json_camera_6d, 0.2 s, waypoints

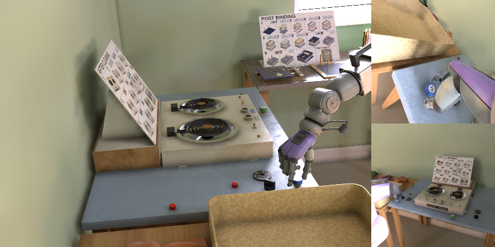R 314 156 1208, 7 92 39, -84 27 -47, 22, tips 15 19 122, 15 76 123, 6 36 87, -8 32 78, -18 32 70. Base. Camera 662, -8 -92 -39
{"arm": {"position": [0.314, 0.156, 1.208], "rotation": [0.539, 0.296, -0.789, -0.839, 0.270, -0.472], "gripper": 0.022, "thumb": [0.015, 0.019, 0.122], "index": [0.015, 0.076, 0.123], "middle": [0.006, 0.036, 0.087], "ring": [-0.008, 0.032, 0.078], "little": [-0.018, 0.032, 0.070]}, "base": [0.000, 0.000, 0.000]}

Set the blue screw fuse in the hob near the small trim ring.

{"arm": {"position": [0.314, 0.155, 1.207], "rotation": [0.539, 0.296, -0.789, -0.839, 0.270, -0.472], "gripper": 0.010, "thumb": [0.015, 0.025, 0.122], "index": [0.015, 0.064, 0.122], "middle": [0.006, 0.036, 0.087], "ring": [-0.009, 0.032, 0.078], "little": [-0.017, 0.032, 0.070]}, "base": [0.000, 0.000, 0.000]}
